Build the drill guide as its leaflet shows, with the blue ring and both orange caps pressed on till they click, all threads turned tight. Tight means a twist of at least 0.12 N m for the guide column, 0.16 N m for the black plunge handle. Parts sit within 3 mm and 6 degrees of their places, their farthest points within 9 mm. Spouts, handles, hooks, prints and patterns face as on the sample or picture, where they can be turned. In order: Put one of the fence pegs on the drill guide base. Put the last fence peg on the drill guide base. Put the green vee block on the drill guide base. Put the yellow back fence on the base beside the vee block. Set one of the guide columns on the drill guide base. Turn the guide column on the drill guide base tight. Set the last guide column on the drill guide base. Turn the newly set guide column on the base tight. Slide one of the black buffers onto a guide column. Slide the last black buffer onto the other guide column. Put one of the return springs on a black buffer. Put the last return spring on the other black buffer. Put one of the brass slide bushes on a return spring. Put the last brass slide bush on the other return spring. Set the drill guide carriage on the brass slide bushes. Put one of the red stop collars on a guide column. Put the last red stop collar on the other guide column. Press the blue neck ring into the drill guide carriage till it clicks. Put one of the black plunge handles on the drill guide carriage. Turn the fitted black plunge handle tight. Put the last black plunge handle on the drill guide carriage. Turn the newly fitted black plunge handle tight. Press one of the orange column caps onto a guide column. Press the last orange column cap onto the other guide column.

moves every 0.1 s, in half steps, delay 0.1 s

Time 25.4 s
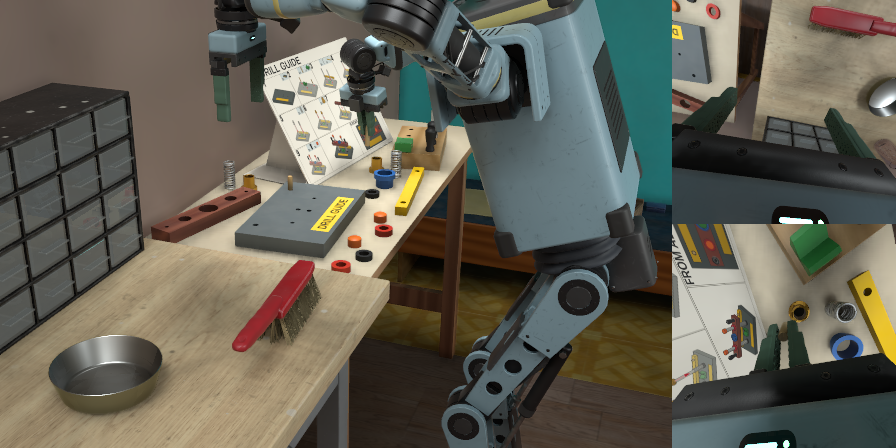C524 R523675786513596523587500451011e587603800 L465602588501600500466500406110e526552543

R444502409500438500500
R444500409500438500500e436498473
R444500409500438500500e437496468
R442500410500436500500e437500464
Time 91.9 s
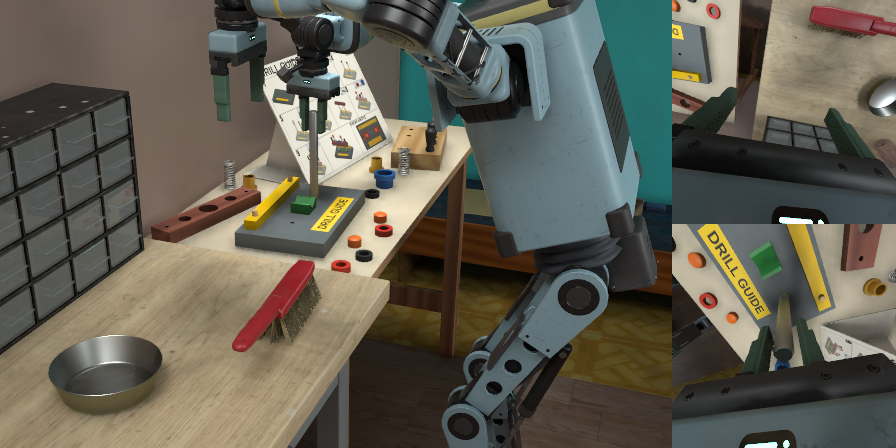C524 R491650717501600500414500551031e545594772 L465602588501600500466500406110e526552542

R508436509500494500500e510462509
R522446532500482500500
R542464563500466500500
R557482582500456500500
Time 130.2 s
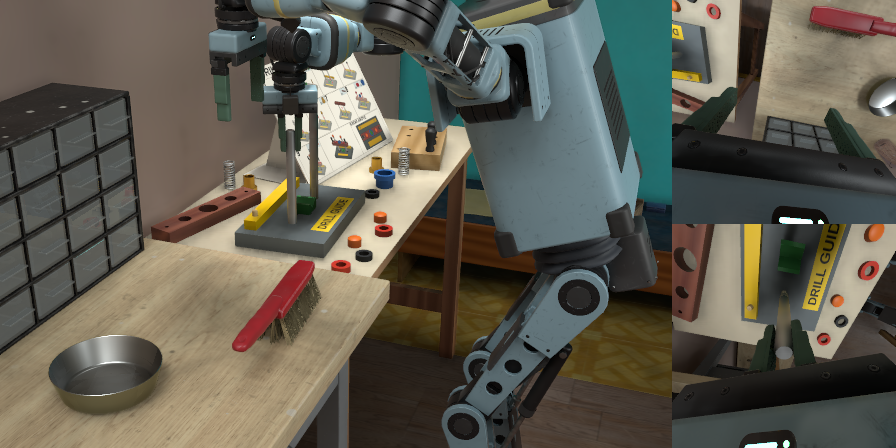C524 R480651682500600500600500491019e529600741 L465601588500600500466500406110e526552542

R500506500501606497500
R500506500501606497500e499504498
R498506501499606498500
R498506501499606498500
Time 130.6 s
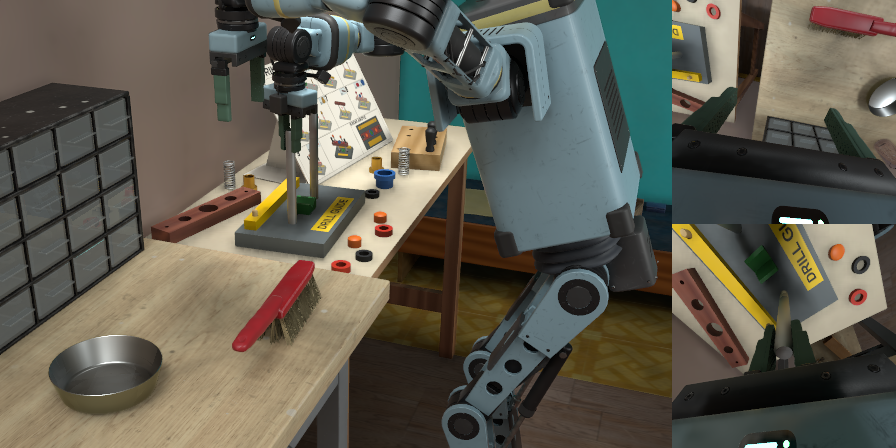C524 R480651682500600500571500429019e529601740 L465602588500600500466500406110e526552543

R497506499499608498500
R498506501499608498500e498504496
R500506500499610498500
R500506500499612498500
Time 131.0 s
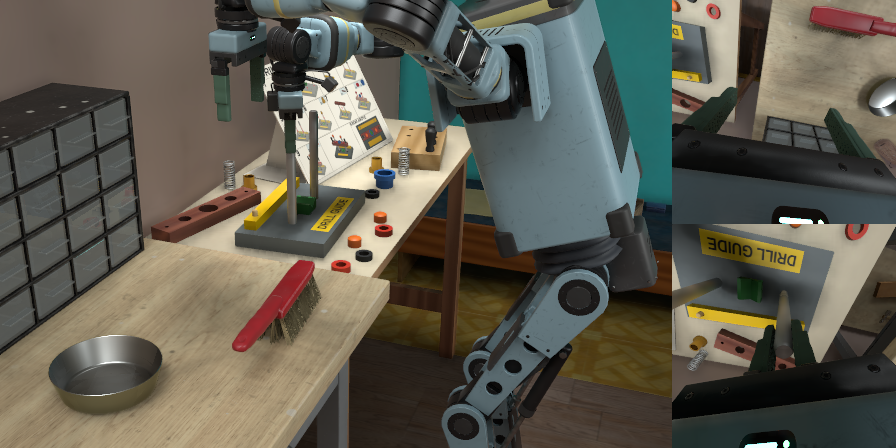C524 R480651682500600500491500400019e529602740 L465601588500600500466500406110e526552542

R500506500499610498500
R500506500500608500500e500506500
R500506500500610500500
R500504500500610500500
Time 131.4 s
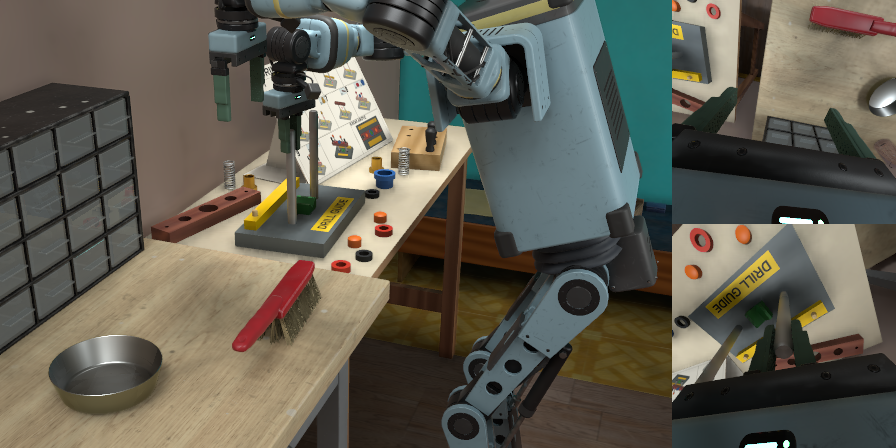C524 R480651682501600500430500429019e529604740 L465602588500600500466500406110e526552543

R500504500500610500500
R500504500502610499500e501506497
R500504500501606497500
R499504503501582497500
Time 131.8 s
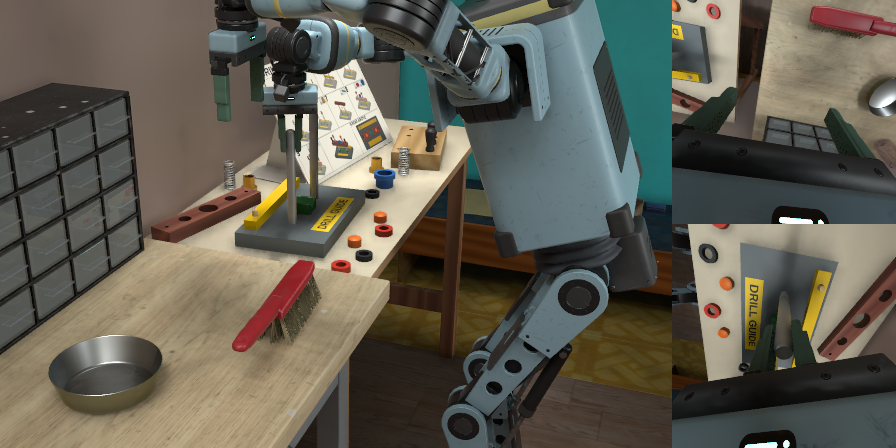C524 R480651682500600500400500500019e529605740 L465601588500600500466500406110e526552542

R498504501499558498500
R500504500501530497500
R500504500501512497500
hold
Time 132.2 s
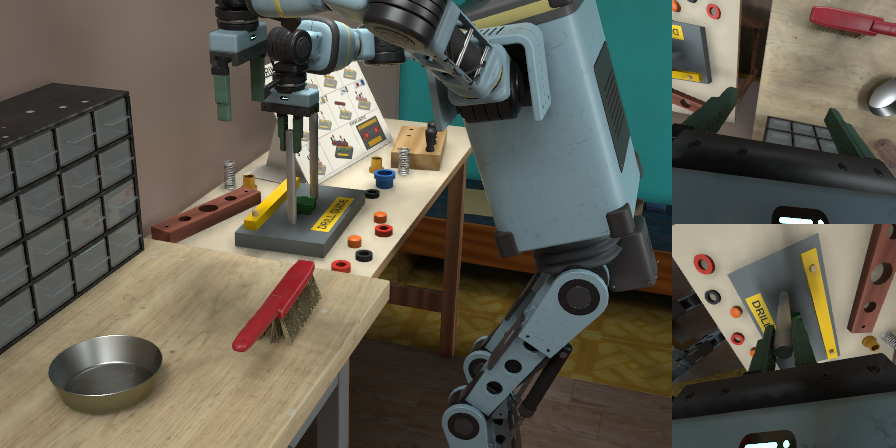C524 R480651682500600500409500542019e529607740 L465601588500600500466500406110e526552542

hold
R499504498499502498510
R499504498499502498509
hold
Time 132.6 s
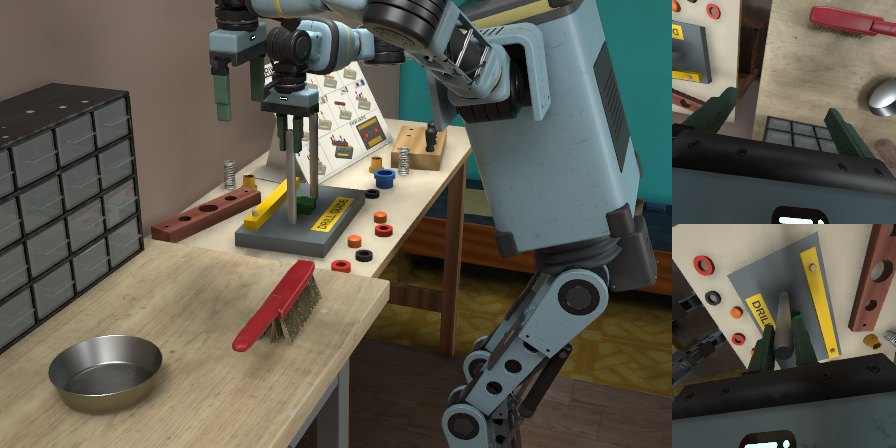C524 R480651682500600500410501543028e529607739 L465602588500600500466500406110e526552542

R500500500
hold
hold
R500500500500470500500
R500498500501438502500e499488503
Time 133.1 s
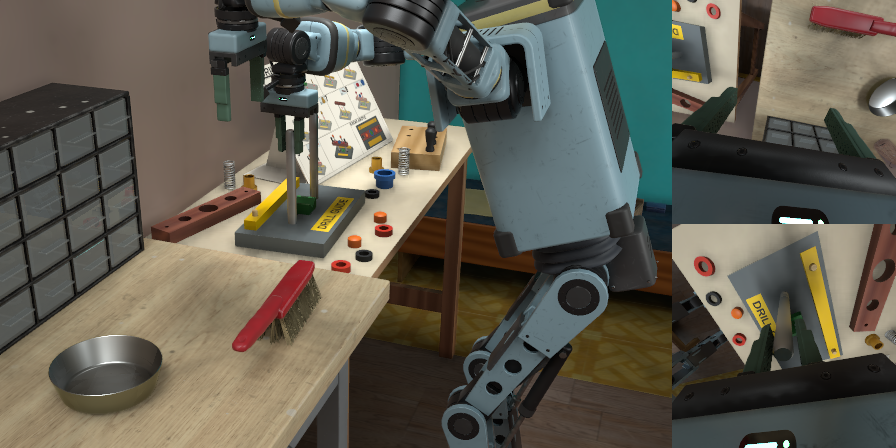C524 R480651682501600500409501542028e529607739 L465601588500600500466500406110e526552542

R500496500501416502500
R500496500500404500500
R500500500500398500500
R500500500500396500500e499488503
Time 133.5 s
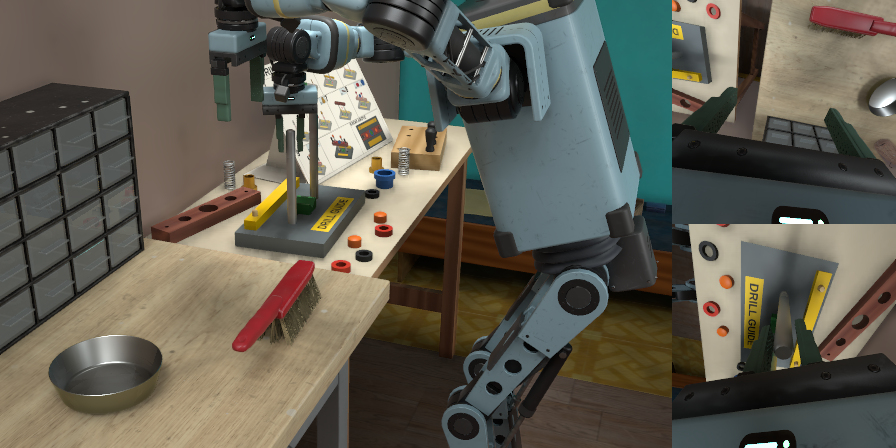C524 R480651682501600500402501479028e529605740 L465602588500600500466500406110e526552542

R501500502500396500500
R500498500500400500500
R500500500500422500500
R500500500500448500500
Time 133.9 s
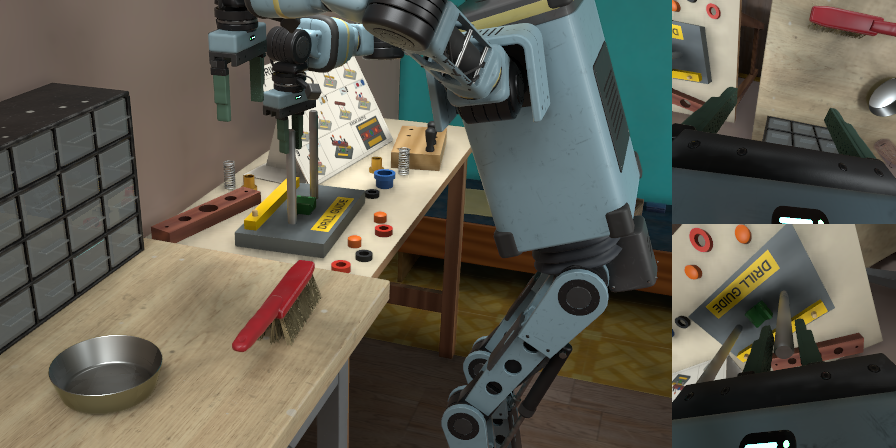C524 R480651682500600500447500415028e529603740 L465602588500600500466500406110e526552542

R500500500500474500500
R500500500
R500500500500498500500
R500500500499500498472
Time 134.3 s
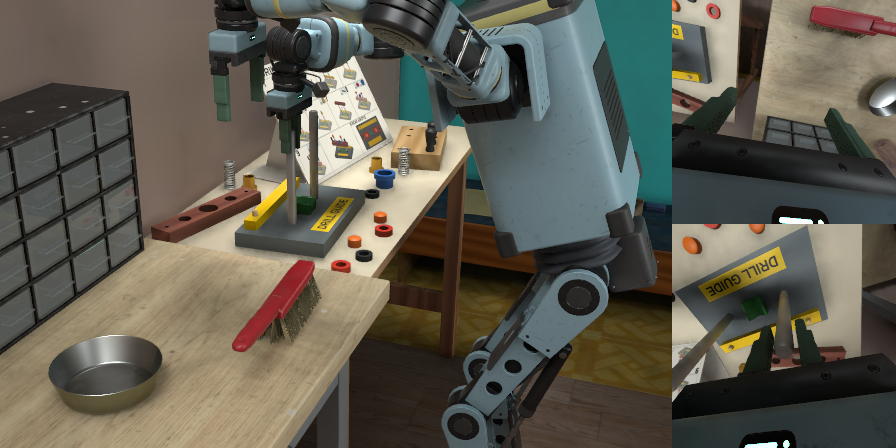C524 R480651682500600500457500410028e529603740 L465602588500600500466500406110e526552542

hold
hold
hold
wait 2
R500502500500530500500e501496502
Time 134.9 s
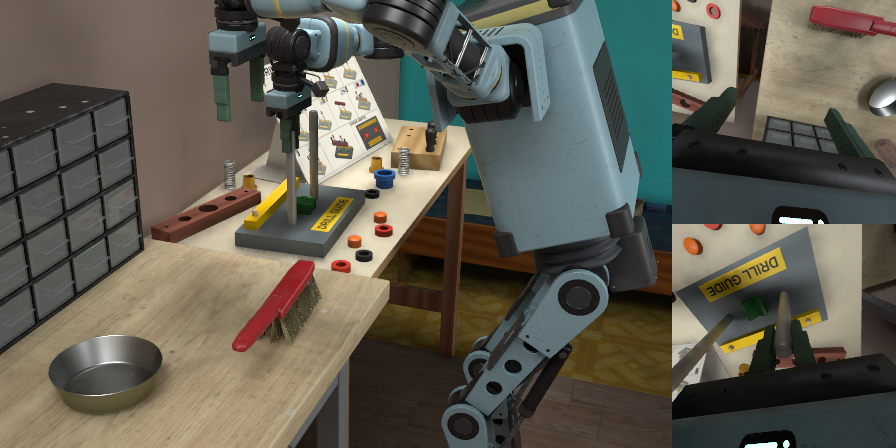C524 R480651682501600500457500410019e529603740 L465602588500600500466500406110e526552543

R500502500500562500500
R498504501500588500500
R498506501502600499500
R500506500502606499500
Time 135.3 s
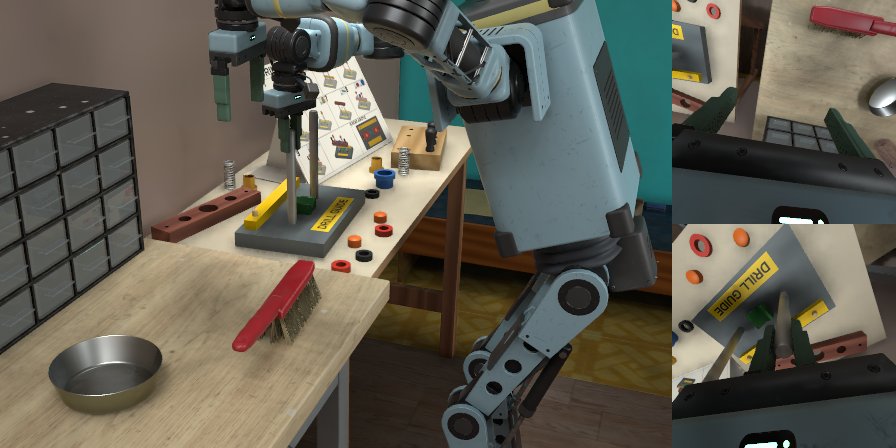C524 R480651682501600500427500432020e529604740 L465602588500600500466500406110e526552543

R500506500502608499500e503506501
R500506500502608499500
R500506500502604499500
R499506503502582499500
